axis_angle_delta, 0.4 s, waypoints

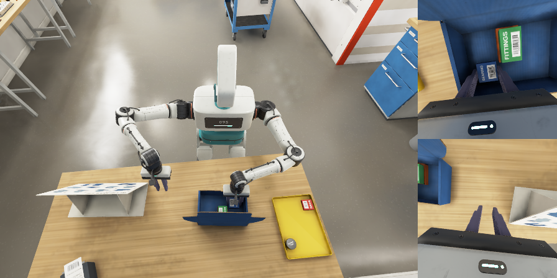R 477 -313 960, 17 0 -99, 0 -100 0, 30. L 505 63 822, 14 0 -99, 1 -100 0, 55. Base. Camera 823 -41 1960, -54 -3 -84, -3 100 -2

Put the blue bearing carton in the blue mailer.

right position: 0.0 0.0 0.0
left position: 0.0 0.1 0.0; gripper: 6.6
